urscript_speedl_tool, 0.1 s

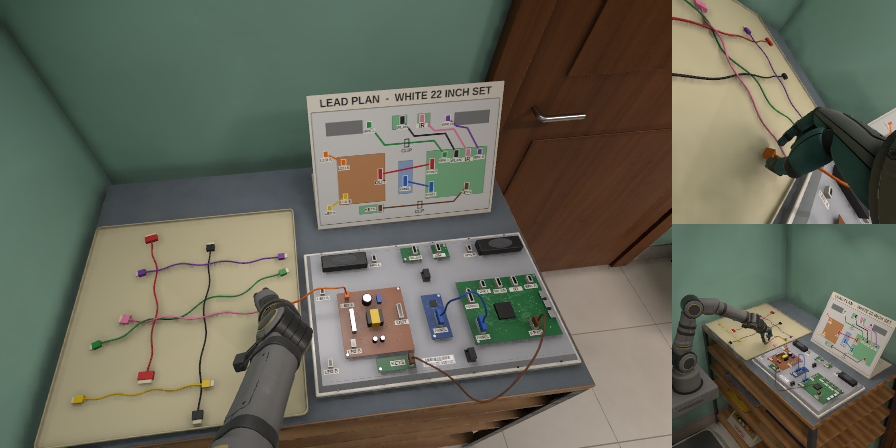R -126 727 303, 1 100 6, -41 -5 91, 11, tips 13 22 105, 13 56 105, 6 36 62. Base. Camera 1601, 0 81 59, 100 0 0

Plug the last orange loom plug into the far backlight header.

speedl(in_tool([-0.001, 0.002, 0.017, 0.00, -0.03, 0.01]), a=5)
rq_move(219)
set_thumb([0.000, 0.000, 0.000])
set_index([0.000, 0.000, 0.000])
set_middle([0.000, 0.000, 0.000])
set_base([0.000, 0.000, 0.00])
